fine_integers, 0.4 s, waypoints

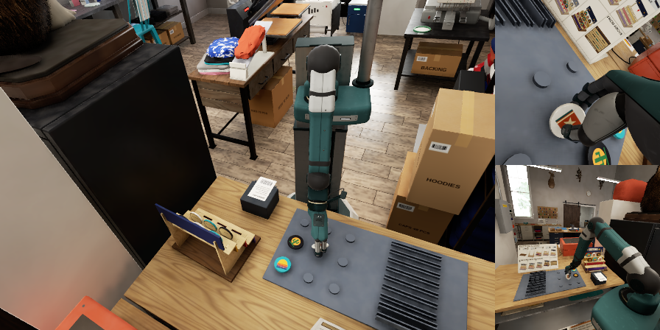R 625 42 924, 0 0 -100, 100 5 0, 27, tips 15 28 124, 24 67 125, 6 74 126. Base. Camera 1194 41 1845, -69 -26 -68, -23 96 -13
62497,4201,92409,-21654,-22730,56,2696,1521,2834,12397,2366,6660,12523,638,7400,12552,0,0,0

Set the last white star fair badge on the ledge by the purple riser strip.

60896,4202,94106,-21652,-22711,1,1803,1527,3263,12413,2366,6247,12523,637,6748,12489,9,-1,-1
